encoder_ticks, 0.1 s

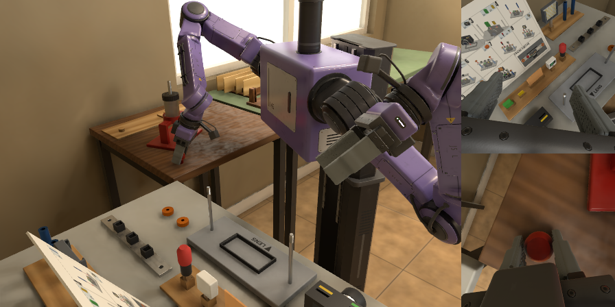R joints 129 37 41 135 55 75 -77, 405 -177 22, 32 -18 -93, -49 -87 0, 39. L joints 149 137 100 134 56 131 -78, 259 489 294, 79 -11 -60, -36 -87 -32, 94. Torso joints 711. Base. Camera 541 941 577, -24 -86 -44, -96 29 -4
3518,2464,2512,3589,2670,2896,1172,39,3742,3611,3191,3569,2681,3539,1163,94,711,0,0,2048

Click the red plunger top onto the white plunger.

3520,2461,2512,3591,2666,2899,1177,26,3742,3611,3191,3569,2681,3539,1163,94,711,0,0,2048
